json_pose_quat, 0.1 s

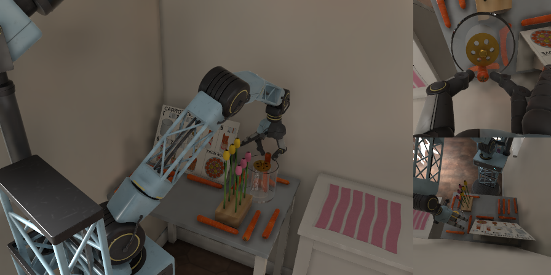R 855 9 938, 3 4 -100, -8 100 4, 33, tips 0 -29 176, 30 124 157, 0 27 178, -30 123 159. Base. Camera -316 -678 1806, 64 57 -51, 68 -74 2
{"arm": {"position": [0.855, 0.009, 0.938], "rotation": [0.017, -0.040, 0.999, 0.020], "gripper": 0.033, "thumb": [0.000, -0.029, 0.176], "index": [0.030, 0.124, 0.157], "middle": [0.000, 0.027, 0.178], "ring": [-0.030, 0.123, 0.159]}, "base": [0.000, 0.000, 0.000]}

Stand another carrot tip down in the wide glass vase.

{"arm": {"position": [0.850, 0.015, 0.962], "rotation": [0.017, -0.042, 0.999, 0.020], "index": [0.030, 0.125, 0.157], "ring": [-0.030, 0.125, 0.157]}}
